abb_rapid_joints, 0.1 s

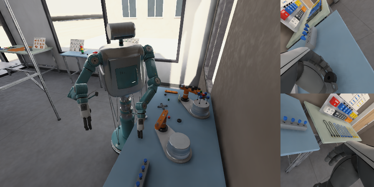R joints 14 41 6 119 32 -92 24, 450 -395 253, 0 0 -100, 98 -20 0, 59, tips 15 10 124, 21 84 125, 4 84 126. L joints 44 -2 -70 58 13 -49 42, 497 -73 30, 0 0 -100, -90 44 0, 24, tips 15 -27 124, 21 -66 125, 4 -66 125. Torso joints 400. Base. Camera 1155 -378 852, -77 37 -53, 45 89 -3
T_ROB_R: MoveAbsJ [13.8,41.1,6.0,119.4,32.3,-91.7,24.1], vmax, fine, tool0;
T_ROB_R: g_MoveTo 59.0;
T_ROB_R: Set_thumb [14.8,9.6,124.3];
T_ROB_R: Set_index [20.9,83.5,125.2];
T_ROB_R: Set_middle [3.6,83.8,125.6];
T_ROB_L: MoveAbsJ [44.3,-2.4,-69.9,58.3,13.5,-49.2,41.6], vmax, fine, tool0;
T_ROB_L: g_MoveTo 24.3;
T_ROB_L: Set_thumb [14.7,-26.6,124.2];
T_ROB_L: Set_index [21.0,-65.6,125.3];
T_ROB_L: Set_middle [4.3,-66.1,125.1];
Set_torso [399.6];
Set_base [0.0,0.0,0.0];

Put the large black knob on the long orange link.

T_ROB_R: MoveAbsJ [13.8,41.2,6.0,119.5,32.4,-91.8,24.1], vmax, fine, tool0;
T_ROB_R: g_MoveTo 59.1;
T_ROB_R: Set_thumb [14.8,9.0,124.3];
T_ROB_R: Set_index [20.9,83.2,125.1];
T_ROB_R: Set_middle [3.6,83.9,125.6];
T_ROB_L: MoveAbsJ [46.8,4.1,-70.1,71.0,19.0,-55.9,39.1], vmax, fine, tool0;
T_ROB_L: g_MoveTo 9.8;
T_ROB_L: Set_thumb [17.0,-46.4,118.6];
T_ROB_L: Set_index [20.3,-52.2,121.3];
T_ROB_L: Set_middle [4.7,-60.2,123.2];
Set_base [0.1,0.0,0.0];
